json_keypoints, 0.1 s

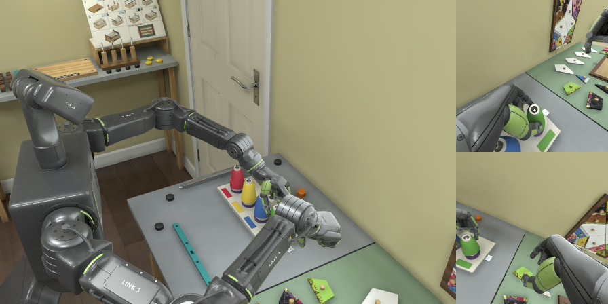R 595 -236 194, -4 31 -95, 99 13 1, 23, tips 15 20 124, 15 73 125, 7 43 74, -10 40 66, -22 39 59. L 590 -20 108, -14 -52 -84, -97 25 1, 20, tips 15 -22 124, 15 -70 125, 6 -45 63, -10 -43 56, -22 -42 51. Base. Camera 196 -945 978, 22 81 -55, 96 -28 -3
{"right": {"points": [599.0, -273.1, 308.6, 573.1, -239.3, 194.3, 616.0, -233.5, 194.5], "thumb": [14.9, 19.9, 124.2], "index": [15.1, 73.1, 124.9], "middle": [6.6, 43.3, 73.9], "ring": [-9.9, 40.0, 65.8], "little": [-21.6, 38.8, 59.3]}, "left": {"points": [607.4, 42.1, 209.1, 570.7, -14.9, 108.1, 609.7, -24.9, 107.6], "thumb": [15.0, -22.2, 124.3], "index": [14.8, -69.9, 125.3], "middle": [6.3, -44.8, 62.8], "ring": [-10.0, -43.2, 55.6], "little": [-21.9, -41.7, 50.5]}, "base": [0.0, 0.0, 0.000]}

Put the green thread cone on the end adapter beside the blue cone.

{"right": {"points": [599.1, -273.1, 308.6, 573.1, -239.5, 194.3, 616.5, -233.7, 194.5], "thumb": [15.5, 19.8, 124.2], "middle": [6.6, 43.3, 73.6], "ring": [-9.9, 39.9, 65.8], "little": [-20.9, 39.5, 59.9]}, "left": {"points": [607.2, 42.0, 195.9, 578.3, -16.9, 94.7, 602.2, -23.1, 94.5], "thumb": [16.2, -33.5, 122.2], "index": [16.2, -58.8, 123.0], "middle": [6.3, -44.8, 62.7], "ring": [-10.1, -43.5, 55.5], "little": [-21.5, -41.7, 50.5]}, "base": [0.1, 0.1, 0.000]}
